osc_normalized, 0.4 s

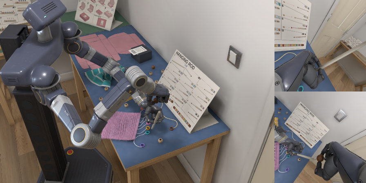R 560 -208 1102, 0 1 -100, 79 62 1, 9, tips 18 29 106, 18 63 107, 6 44 68, -10 41 60, -21 40 55. L 553 -124 888, 7 -91 -40, -99 -13 11, 0, tips 17 -35 106, 19 -54 108, 6 -45 63, -10 -42 56, -22 -42 51. Base. Camera 560 -1169 1953, -7 77 -63, 100 7 -2

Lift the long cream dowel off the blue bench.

[0.000, 0.000, 0.000, 0.000, 0.000, 0.000, 0.84, 0.000, 0.000, 0.000, 0.000, 0.000, 0.000, 0.000, 0.000, 0.000, 0.000, 0.000, 0.000, 0.000, 0.000, 0.000, 0.019, -0.292, 0.030, -0.421, -0.093, -0.098, 1.00, -0.007, 0.002, 0.002, 0.000, 0.007, -0.006, 0.000, 0.000, 0.000, 0.003, -0.007, -0.008, 0.000, 0.000, 0.000, 0.000, 0.000, 0.000]
